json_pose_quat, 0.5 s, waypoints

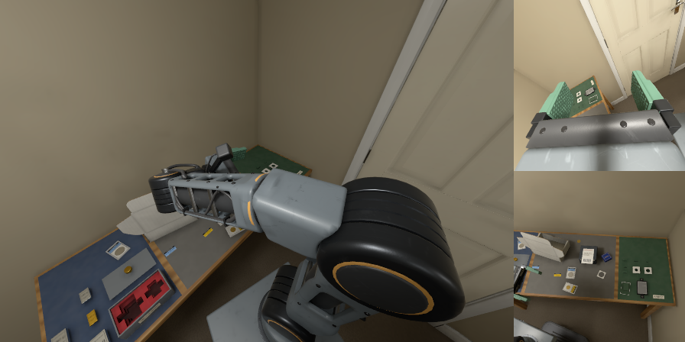R 316 -37 1322, 6 -99 -13, -97 -3 -25, 94. Base. Camera 13 123 1599, 66 -39 -65, -51 -86 0
{"arm": {"position": [0.316, -0.037, 1.322], "rotation": [0.385, 0.478, -0.582, 0.533], "gripper": 0.094}, "base": [0.000, 0.000, 0.000]}

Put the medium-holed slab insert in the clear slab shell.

{"base": [0.026, -0.001, -0.073]}
